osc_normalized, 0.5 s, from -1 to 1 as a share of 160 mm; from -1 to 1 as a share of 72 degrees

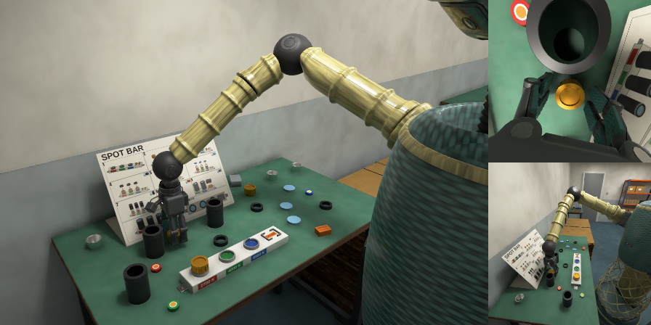R 779 -62 834, 0 -1 -100, 87 -49 1, 66. Base. Camera 111 634 1496, 47 -78 -41, -86 -51 0

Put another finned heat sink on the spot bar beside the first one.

[0.002, -0.001, 0.009, 0.000, 0.000, 0.000, 0.32, 0.000, 0.000, 0.000]
